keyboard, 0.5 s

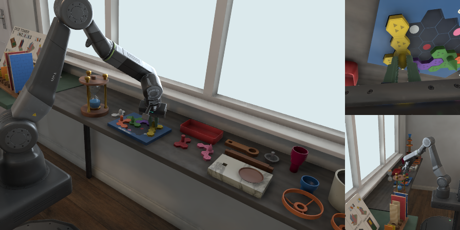R -34 561 1080, 6 91 41, -99 0 16, 15. Base. Camera 604, 4 43 90, 100 -9 0

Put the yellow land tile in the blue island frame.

> f8 z21
